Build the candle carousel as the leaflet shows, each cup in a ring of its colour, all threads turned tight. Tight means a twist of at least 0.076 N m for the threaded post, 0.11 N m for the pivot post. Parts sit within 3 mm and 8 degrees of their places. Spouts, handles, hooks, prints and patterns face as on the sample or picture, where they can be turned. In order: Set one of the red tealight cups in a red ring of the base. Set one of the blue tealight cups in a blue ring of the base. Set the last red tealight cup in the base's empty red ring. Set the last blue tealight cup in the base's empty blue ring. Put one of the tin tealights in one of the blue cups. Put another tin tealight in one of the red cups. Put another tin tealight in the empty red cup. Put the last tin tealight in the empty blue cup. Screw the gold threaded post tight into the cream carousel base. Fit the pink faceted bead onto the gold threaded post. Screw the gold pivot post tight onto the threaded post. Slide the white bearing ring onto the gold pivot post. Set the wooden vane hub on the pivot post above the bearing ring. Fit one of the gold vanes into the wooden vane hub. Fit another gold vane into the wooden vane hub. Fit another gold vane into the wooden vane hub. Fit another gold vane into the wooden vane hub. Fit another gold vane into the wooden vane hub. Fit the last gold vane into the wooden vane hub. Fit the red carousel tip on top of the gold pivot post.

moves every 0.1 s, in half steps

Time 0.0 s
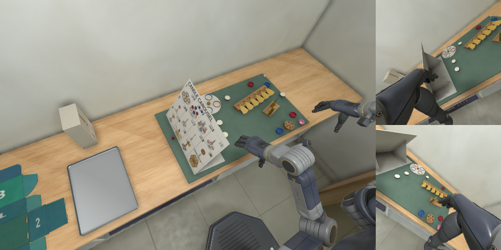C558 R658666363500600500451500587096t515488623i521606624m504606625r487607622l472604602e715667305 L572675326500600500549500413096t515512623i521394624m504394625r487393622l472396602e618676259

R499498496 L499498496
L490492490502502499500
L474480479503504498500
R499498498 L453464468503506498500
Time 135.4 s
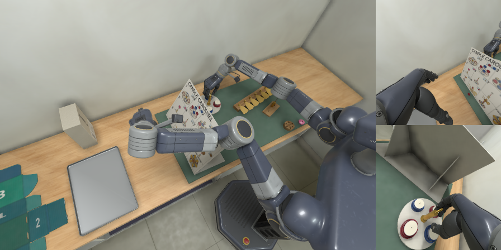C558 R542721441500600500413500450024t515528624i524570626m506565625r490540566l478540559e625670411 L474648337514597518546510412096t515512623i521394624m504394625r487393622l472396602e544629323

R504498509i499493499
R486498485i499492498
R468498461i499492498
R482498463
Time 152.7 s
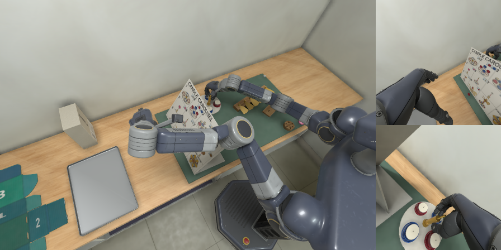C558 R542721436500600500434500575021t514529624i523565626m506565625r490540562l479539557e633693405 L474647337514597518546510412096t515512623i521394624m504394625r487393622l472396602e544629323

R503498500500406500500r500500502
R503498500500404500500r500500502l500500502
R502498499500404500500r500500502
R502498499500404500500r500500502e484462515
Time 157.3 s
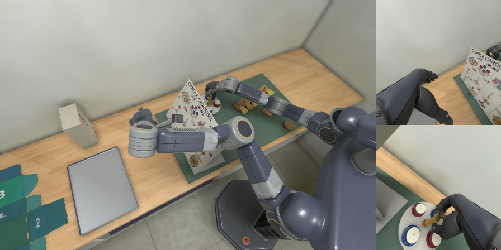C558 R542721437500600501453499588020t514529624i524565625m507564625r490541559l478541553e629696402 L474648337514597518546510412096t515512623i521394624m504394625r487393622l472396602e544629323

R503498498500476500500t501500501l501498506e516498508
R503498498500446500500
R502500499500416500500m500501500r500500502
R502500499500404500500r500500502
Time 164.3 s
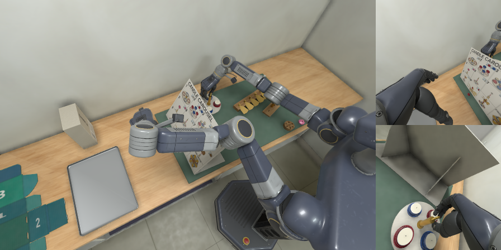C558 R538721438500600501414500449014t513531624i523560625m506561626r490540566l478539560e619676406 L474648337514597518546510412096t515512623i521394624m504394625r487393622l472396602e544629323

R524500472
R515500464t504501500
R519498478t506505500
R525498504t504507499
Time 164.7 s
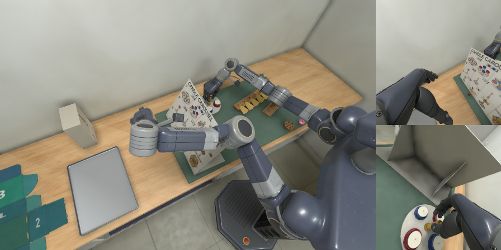C558 R543721433500600500414500449016t515530625i523561626m506562625r490540566l478539560e626683408 L475647338514597518546510412096t515512623i521394624m504394625r487393622l472396602e544629323

R514498532
R498498544t499500500
R497500542
R503500538m500497499
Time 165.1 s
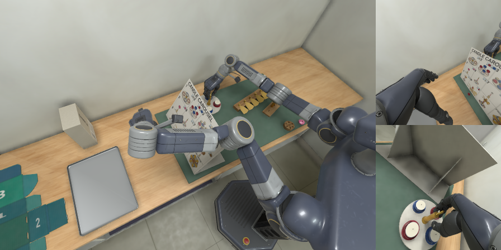C558 R543721440500600500414500449018t516532625i525569627m506563626r490540566l478539560e622677408 L474648337514597519546510412096t515512623i521394624m504394625r487393622l472396602e544629322

R505500526i498491498
R498500511i498489497
R479498478i499491497
R462496453i500498499
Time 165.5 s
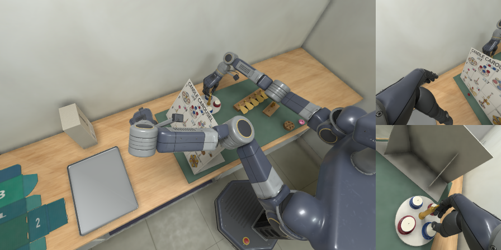C558 R541721442500600500414500449013t515532625i523559624m506562625r490540566l478539560e618673407 L474647338514597518546510412096t515512623i521394624m504394625r487393622l472396602e544629323

R486498458i501502501
R520500473
R526500471
R517500462t506500500i500501500
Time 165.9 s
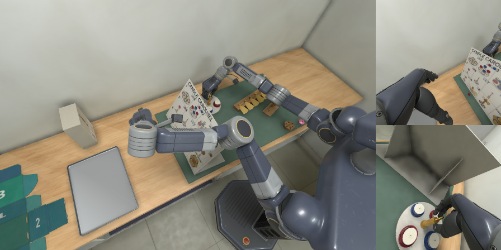C558 R540721436500600501414500449016t509530625i524561625m506562625r490540566l478539560e623681407 L474648337514597518546510412096t515512623i521394624m504394625r487393622l472396602e544629323

R519498478t508504499
R526496505t505507499
R514498532t501503499
R498500544t499501500
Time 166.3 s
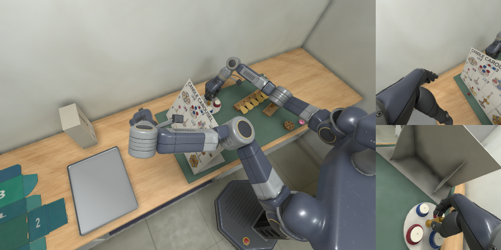C558 R544721436500600500414500449016t517532624i524562625m507566627r490540566l478539560e626682408 L474647337514597519546510412096t515512623i521394624m504394625r487393622l472396602e544629323

R498500544t498499500
R502500536
R502500526i498491498
R498498511i498488498
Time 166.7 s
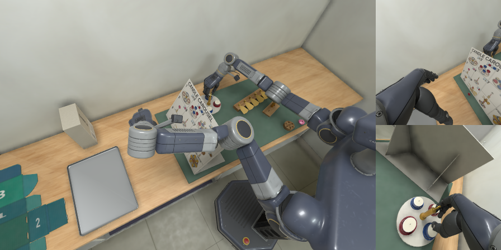C558 R542721443500600500414500449017t515532624i524567626m506562625r490540566l478539560e619674407 L474648337514597518546510412096t515512623i521394624m504394625r487393622l472396602e544629323

R479498478i499491498
R465498454i500498499
R486498458i500502500
R518498474e537532510
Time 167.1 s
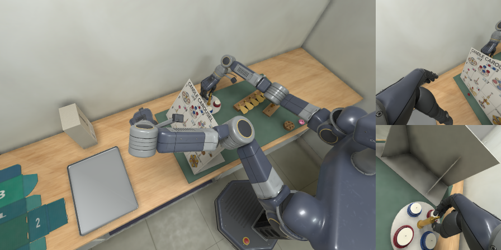C558 R538721438500600501414500449014t513531624i523560624m506562625r490540566l478539560e618676406 L474648337514597518546510412096t515512623i521394624m504394625r487393622l472396602e544629323

R524500472
R515500464t505501500
R509496486t506505500
R508496517t505508499
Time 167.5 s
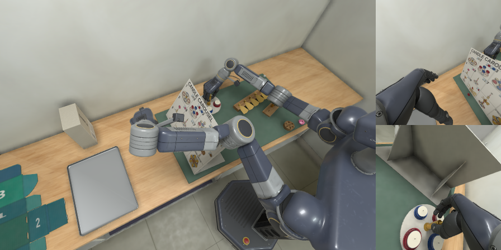C558 R542721434500600500414500449017t515529625i523561625m506562625r490540566l478539560e625682407 L475647338514597518546510412096t515512623i521394624m504394625r487393622l472396602e544629323

R506498521
Rt501504499
hold
Rt499502500
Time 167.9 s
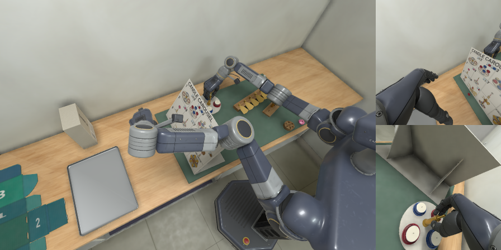C558 R542721437500600500414500449013t518533624i523561625m506562625r490540566l478539560e624680408 L474648337514597518546510412096t515512623i521394624m504394625r487393622l472396602e544629323

Rt498502500
Rt498501500
Rt498501500
Rt498500499
hold
Rt498500499
R507498492
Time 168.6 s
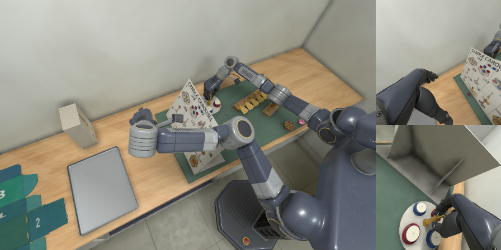C558 R542721437500600500414500449014t515533624i523561625m506562625r490540566l478539560e624680408 L474647337514597518546510412096t515512623i521394624m504394625r487393622l472396602e544629323

R518498484
R516500495
R504500525t501499501
R496500541
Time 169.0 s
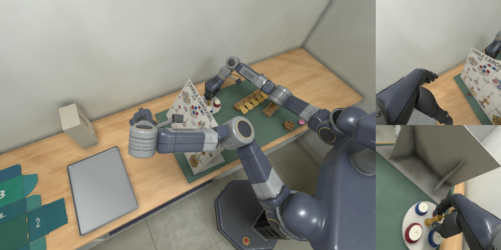C558 R544721437500600500414500449016t514533624i524562625m506566627r490540566l478539560e625681408 L474647337514597518546510412096t515512623i521394624m504394625r487393622l472396602e544629323

R500498540m500495498
R504500532i499493499m500498499
R503500520i499489498m500500499
R489498496i499489498m500501501
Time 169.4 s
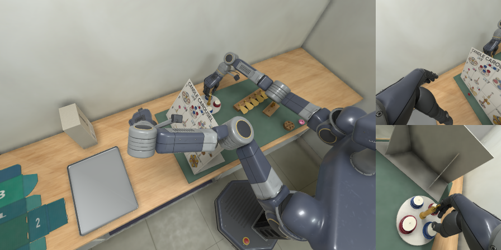C558 R543721444500600500414500449015t515532625i524563626m506561625r490540566l478539560e619673407 L474648338514597518546510412096t515512623i521394624m504394625r487393622l472396602e544629323

R467496462m500501501
R472498453i500501500
R505500466
R525500476i500503501
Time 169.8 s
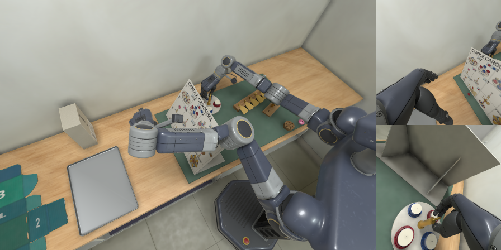C558 R539721437500600501414500449015t512531625i524560625m506562626r490540566l478539560e620677406 L474648337514597518546510412096t515512623i521394624m504394625r487393622l472396602e544629323

R519498466
R517496470t506503499e525522504
R524498489t506507499e523508508
R522500519t503506499
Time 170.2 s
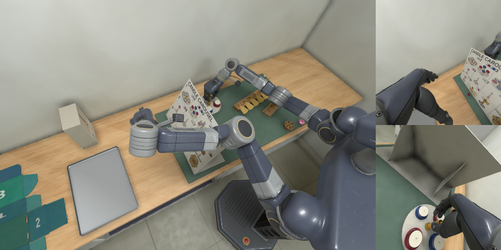C558 R543721433500600501414500449015t516531624i523562626m506562626r490540566l478539560e627683408 L475647337514597518546510412096t515512623i521394624m504394625r487393622l472396602e544629323

R506500541t500501500
R495498546m500498499
R500498540t499499500m500495498
R504498532t499499500i499493498m500498499
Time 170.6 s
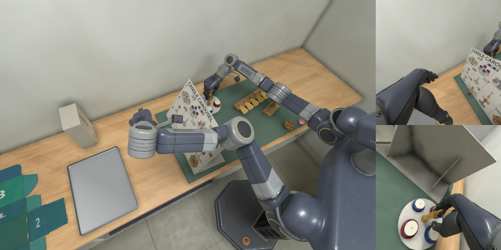C558 R542721441500600500414500449018t516532624i525570627m507562625r490540566l478539560e621676408 L474648337514597519546510412096t515512623i521394624m504394625r487393622l472396602e543629323

R504500519i499490497
R490498493i499490497
R466498461i499495498m500501500
R472498453i500500501
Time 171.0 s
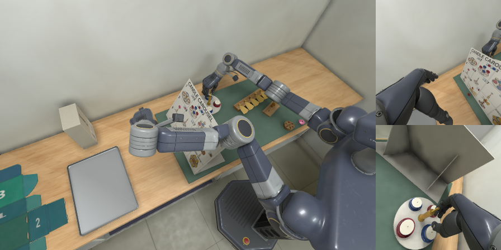C558 R539721441500600500414500449013t515532624i523559624m506561625r490540566l478539560e617673406 L475647338514597518546510412096t515512623i521394624m504394625r487393622l472396602e544629323

R506498468i500503501
R525498476
R519500466
R510498473t506503500
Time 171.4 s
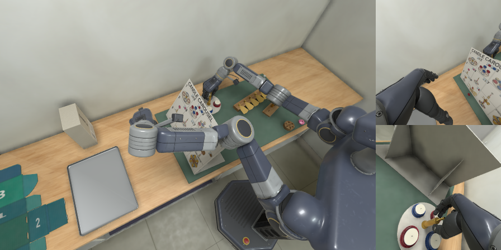C558 R541721435500600501414500449020t511526625i523561625m507562625r490540566l478539560e624681407 L474648338514597518546510412096t515512623i521394624m504394625r487393622l472396602e544629323

R508496504t506507499
R506498521t503507499
R502500513t501505499
R502498503t500504499
